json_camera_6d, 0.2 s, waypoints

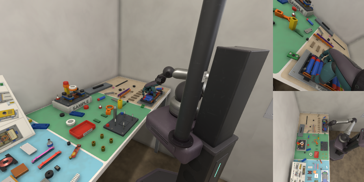R 88 42 1026, -7 91 41, -88 -25 41, 41, tips 15 8 124, 15 83 125, 6 45 63, -10 43 56, -22 42 51. Base. Camera 487, 6 -91 -41
{"arm": {"position": [0.088, 0.042, 1.026], "rotation": [-0.473, 0.330, -0.817, -0.878, -0.252, 0.407], "gripper": 0.041, "thumb": [0.015, 0.008, 0.124], "index": [0.015, 0.083, 0.125], "middle": [0.006, 0.045, 0.063], "ring": [-0.010, 0.043, 0.056], "little": [-0.022, 0.042, 0.051]}, "base": [0.000, 0.000, 0.000]}

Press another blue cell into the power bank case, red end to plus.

{"arm": {"position": [0.088, 0.043, 1.026], "rotation": [-0.473, 0.330, -0.817, -0.878, -0.251, 0.407], "gripper": 0.025, "thumb": [0.016, 0.017, 0.124], "index": [0.016, 0.074, 0.125], "middle": [0.006, 0.045, 0.063], "ring": [-0.010, 0.042, 0.056], "little": [-0.021, 0.042, 0.051]}, "base": [0.000, 0.000, 0.000]}
